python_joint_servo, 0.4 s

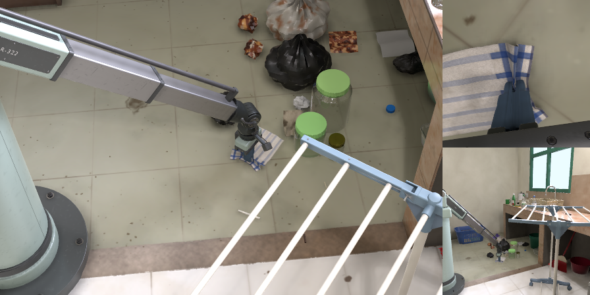R joints -22 46 298 306 0 -46 -117, 783 299 13, 0 0 -100, -65 -76 1, 2. Camera 625 -1264 2032, 3 62 -78, 100 -8 -3
arm.servo_j([-0.388, 0.801, 0.298, 0.306, -0.005, -0.805, -2.048])
arm.gripper.move(0.002)

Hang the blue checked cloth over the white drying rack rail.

arm.servo_j([-0.388, 0.812, 0.292, 0.300, -0.002, -0.809, -2.051])
arm.gripper.move(0.004)
